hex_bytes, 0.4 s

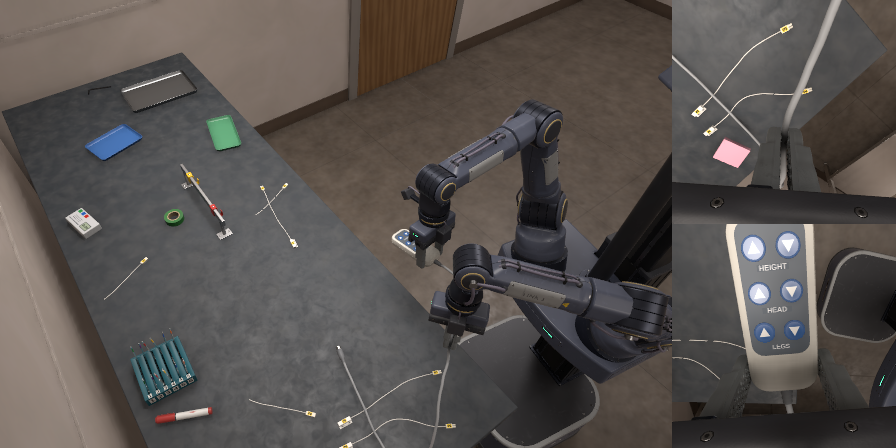R 231 964 721, 7 99 -13, 76 3 65, 54. L 247 961 490, -3 98 -17, 95 -3 -32, 5. Base. Camera 1239, 0 76 65, 100 0 0

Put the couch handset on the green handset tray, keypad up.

8697AD6E78778848599867FD7CE6FA9327B26C7FF8800800800
